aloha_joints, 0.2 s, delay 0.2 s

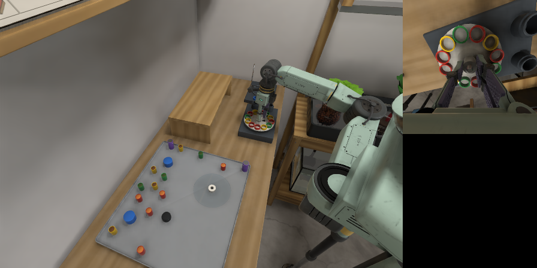R joints 91 104 -82 95 -75 96 1, 617 -340 91, 0 0 -100, 9 -100 0, 26. Torso joints 617. Base. Camera 295 427 762, 49 -51 -71, -74 -67 -3
[1.580, 1.821, -1.437, 1.663, -1.305, 1.673, 0.024, 0.22, 0.617, 0.000, 0.000, 0.000]

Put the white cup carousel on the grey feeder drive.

[1.583, 1.803, -1.455, 1.677, -1.324, 1.653, 0.029, 0.00, 0.618, 0.000, 0.000, 0.000]
